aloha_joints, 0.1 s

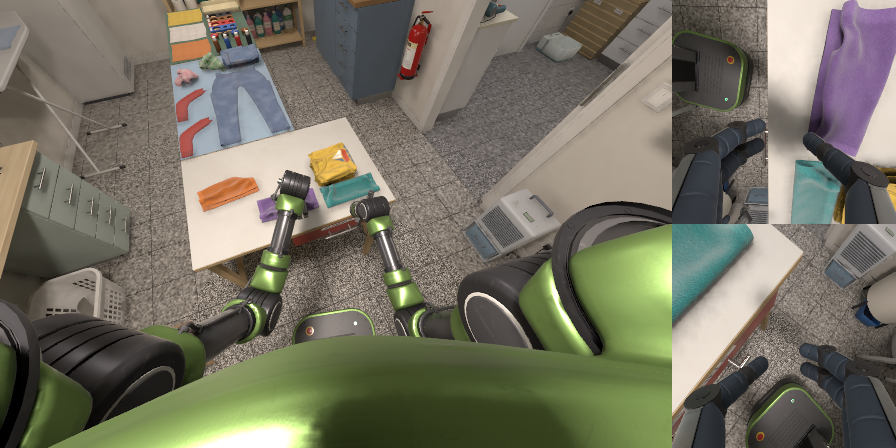R joints -7 -5 105 8 -68 122, 508 -213 869, 17 -40 -90, -58 -78 23, 33, tips 0 -26 145, 12 25 147, -12 25 147. L joints -23 12 100 -20 -78 -149, 554 58 942, -3 0 -100, 99 17 -3, 41, tips 0 29 145, 12 -28 147, -12 -28 147. Torso joints 698. Base. Head -9 63. Camera 96 -10 1683, 45 -7 -89, -15 -99 0
[-0.403, 0.201, 1.739, -0.354, -1.370, -2.604, 0.32, 0.000, 0.029, 0.145, 0.012, -0.028, 0.147, -0.012, -0.028, 0.147, -0.119, -0.088, 1.840, 0.146, -1.192, 2.138, 0.26, 0.000, -0.026, 0.145, 0.012, 0.025, 0.147, -0.012, 0.025, 0.147, 0.698, 0.000, 0.000, 0.000, -0.152, 1.100]

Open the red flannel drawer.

[-0.403, 0.201, 1.738, -0.354, -1.370, -2.604, 0.32, 0.000, 0.029, 0.145, 0.012, -0.029, 0.146, -0.012, -0.028, 0.146, -0.137, -0.139, 1.836, 0.126, -1.151, 1.942, 0.27, 0.000, -0.026, 0.145, 0.012, 0.025, 0.147, -0.012, 0.025, 0.147, 0.698, 0.000, 0.000, 0.000, -0.152, 1.100]
